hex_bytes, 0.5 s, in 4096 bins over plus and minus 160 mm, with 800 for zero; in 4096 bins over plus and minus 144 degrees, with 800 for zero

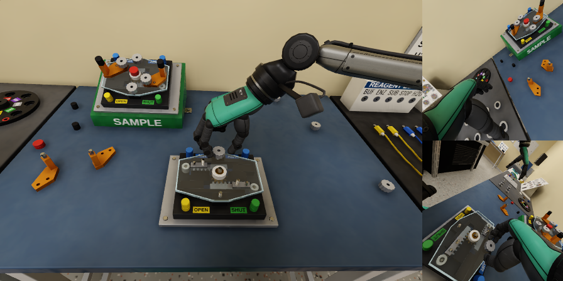R 37 306 300, -2 100 1, -100 -2 -9, 31, tips 15 24 124, 23 69 126, 6 70 125, -10 40 66, -21 39 59. L -441 225 211, 0 100 0, 10 0 -100, 96, tips 15 12 123, 21 -106 124, 4 -106 125, -13 -107 122, -28 -104 102. Base. Head -16 32. Camera 379, 4 69 73, 100 -6 0

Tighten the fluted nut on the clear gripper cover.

7FE8017FB7FB80B663AE9800800800800800800800800800800800800800800800800800800800800800000800800800800800800800800800800800800800800800800800800800800
